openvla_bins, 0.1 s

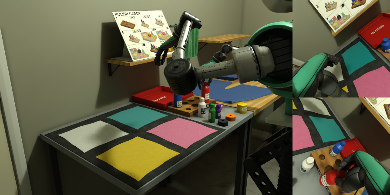R 338 -81 1525, 3 95 30, -97 -4 22, 15, tips 15 31 124, 22 60 125, 4 61 126, -12 55 122, -27 56 109. L 114 -155 1228, 3 95 31, 74 18 -65, 96, tips 15 12 123, 21 -106 124, 4 -106 125, -12 -107 122, -28 -104 102. Base. Camera 1365, -3 -95 -30

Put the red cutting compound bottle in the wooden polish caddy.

117 126 134 128 128 128 1 128 128 128 128 128 128 128 128 128 128 128 128 128 128 128 128 128 128 128 128 128 255 128 128 128 128 128 128 128 128 128 128 128 128 128 128 128 128 128 128
